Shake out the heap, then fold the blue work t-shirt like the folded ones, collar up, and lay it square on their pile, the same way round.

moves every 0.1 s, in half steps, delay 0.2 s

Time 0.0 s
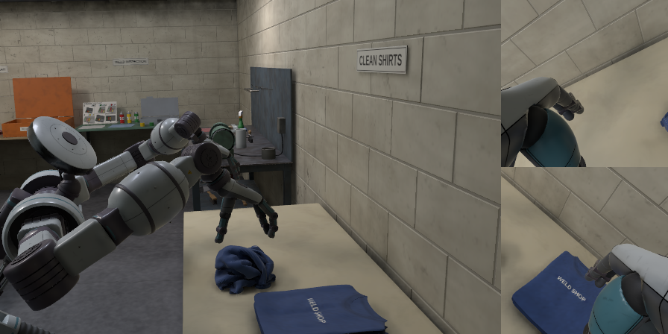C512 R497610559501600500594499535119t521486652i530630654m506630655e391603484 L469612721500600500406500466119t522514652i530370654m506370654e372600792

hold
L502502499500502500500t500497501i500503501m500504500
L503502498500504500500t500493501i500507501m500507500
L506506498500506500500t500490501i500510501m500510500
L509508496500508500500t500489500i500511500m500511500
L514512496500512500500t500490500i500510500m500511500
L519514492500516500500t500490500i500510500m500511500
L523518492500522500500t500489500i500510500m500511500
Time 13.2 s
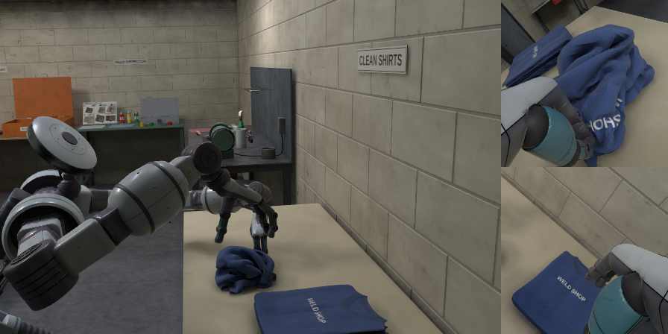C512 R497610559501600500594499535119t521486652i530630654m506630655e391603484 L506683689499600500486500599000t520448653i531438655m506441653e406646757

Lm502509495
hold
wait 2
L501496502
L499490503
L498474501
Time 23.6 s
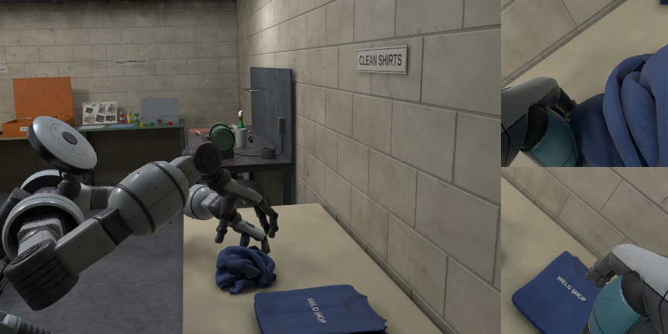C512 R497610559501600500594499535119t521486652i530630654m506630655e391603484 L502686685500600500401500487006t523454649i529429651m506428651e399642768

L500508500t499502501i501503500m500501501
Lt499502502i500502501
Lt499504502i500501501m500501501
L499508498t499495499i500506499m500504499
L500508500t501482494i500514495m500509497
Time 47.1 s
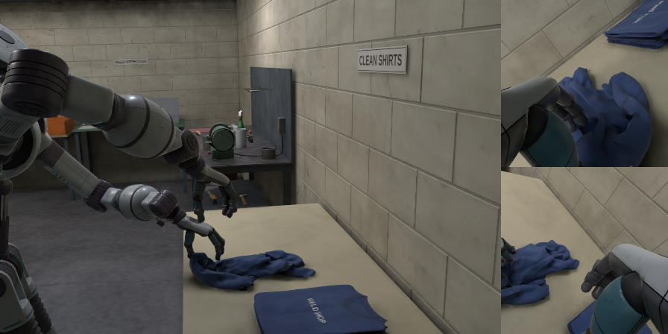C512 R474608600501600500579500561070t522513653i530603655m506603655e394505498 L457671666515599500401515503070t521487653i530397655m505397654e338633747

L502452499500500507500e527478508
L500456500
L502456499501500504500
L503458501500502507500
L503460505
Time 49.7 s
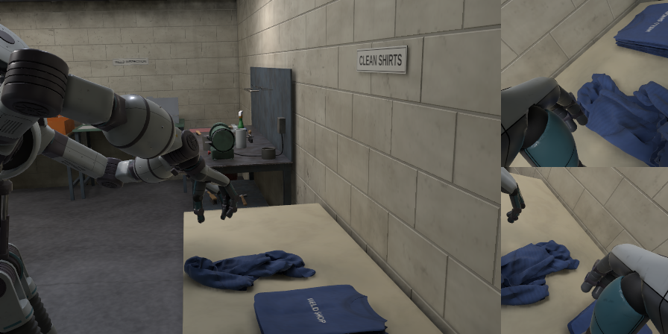C512 R474608600501600500579500561070t522513653i530603655m506603655e394505498 L462639689500600500401500514067t521486653i530398655m505398654e348612761

L507502488500514500500t500489500i500511500m500511500
L506502484500518500500t500498500i500502500m500501500
L508504483500522500500t501488498i500509499m500504499
L508506480500526500500t500501500i500502500m500502500
L512508478500528500500t500498500i500503500m500504500
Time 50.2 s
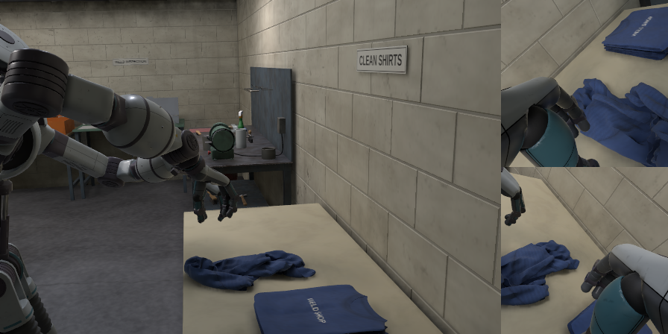C512 R474608600501600500579500561070t522513653i530603655m506603655e394505498 L463640685500600500404500527045t521474653i530409655m505408654e350611761

L512510475499530498500t500493499i500506499m500503500
L512514471499532498500t500501500i501500500m500501500
L512518471500532500500t500496500i500503500m500502500e521490491
L512518471500530500500t500504501i500497501m500500501
L513518472498530501500
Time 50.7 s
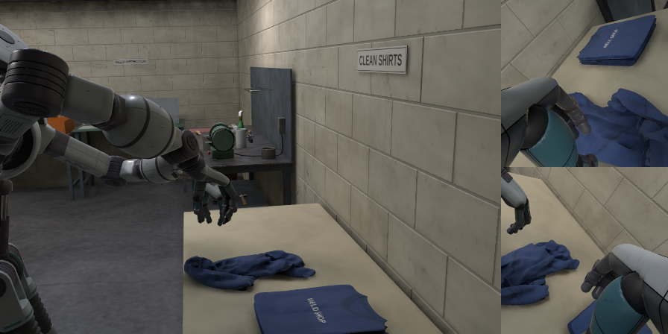C512 R474608600501600500579500561070t522513653i530603655m506603655e394505498 L467643678500600501416499554035t522469653i530415654m506413654e354609758

L512524468498532501500
L513524469500532500500
L512526468499530498500
L512526468499530498500
L514530467500530500500
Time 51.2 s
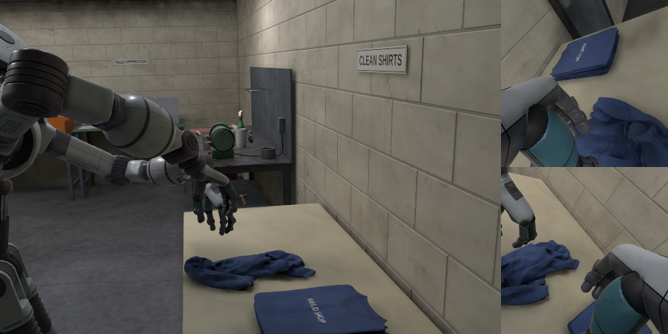C512 R474608600501600500579500561070t522513653i530603655m506603655e394505498 L469649671500600501432499573038t522471653i530413655m506413655e360609753

L514530467500532500500
L514534467498532501500
L513536465500530500500
L514542464500528500500
L513548462500528500500
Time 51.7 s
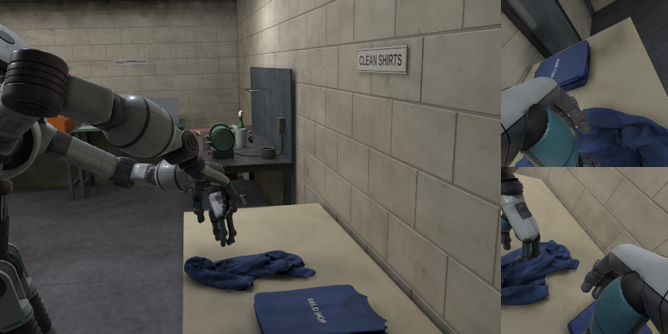C512 R474608600501600500579500561070t522513653i530603655m506603655e394505498 L473657663500600500454500589038t522471653i530413655m506413655e367609744

L511560466500526500500
L510568472500520500500
L506566484500512500500
L502556496
L501542502e497508492
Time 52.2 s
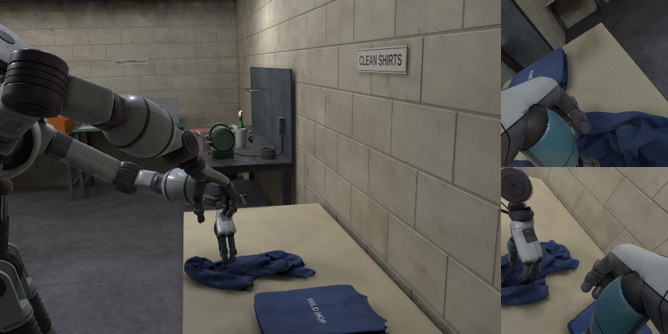C512 R474609599501600500579500561070t522513653i530603655m506603655e394505498 L476672655500600500473500596038t522471653i530413655m506412655e373612731

L498534501
L500526500
L500520500
L500510500
hold
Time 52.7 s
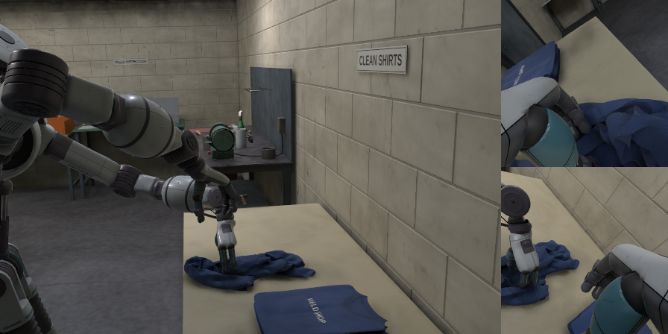C512 R474608600501600500579500561070t522513653i530603655m506603655e394505498 L476680655500600500473500596038t522471653i530413655m506412655e372614729

hold
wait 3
L500504500
L500508500
L500510500
L500508500
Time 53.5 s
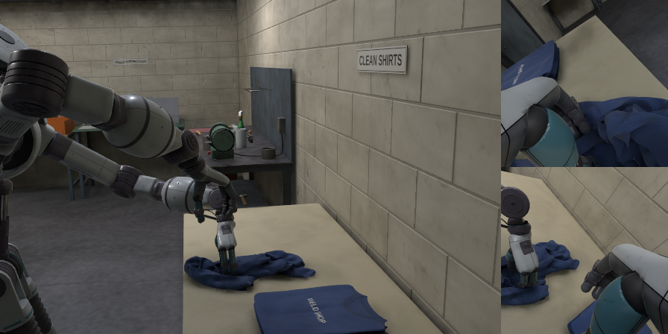C512 R474608600501600500579500561070t522513653i530603655m506603655e394505498 L476681655500600500473500596038t522471653i530413655m506412655e372615729

hold
L500502500
Lt500498500i500503500m500503500
Lt500495500i500506500m500506500
hold
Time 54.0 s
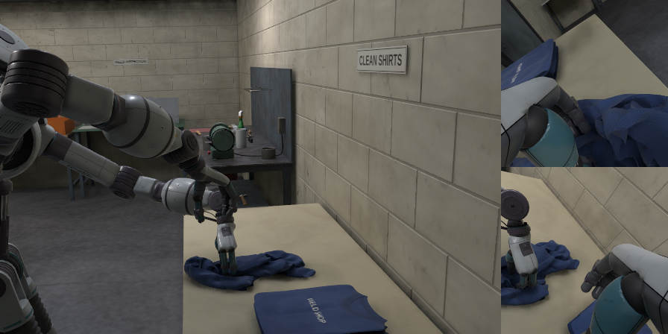C512 R474608600501600500579500561070t522513653i530603655m506603655e394505498 L476682655500600500473500596037t522471653i530414655m506413655e372615728

Lt500495500i500506500m500506500
Lt500496500i500505500m500505500
Lt500496500
Lt500499500
Lt501489497i500509497m500505498
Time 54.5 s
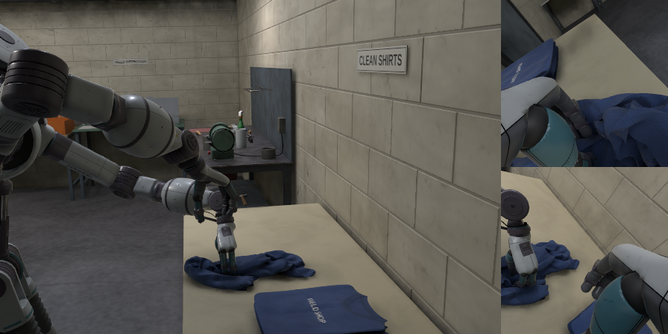C512 R474608600501600500579500561070t522513653i530603655m506603655e394505498 L476682655500600500473500596022t522464653i530423655m506422655e372615728

Lt502478493i500516495m501509497
Lt503468488i499521492m501512495
Lt503474489i499516493
Lt503477490i499516493m500507497
hold
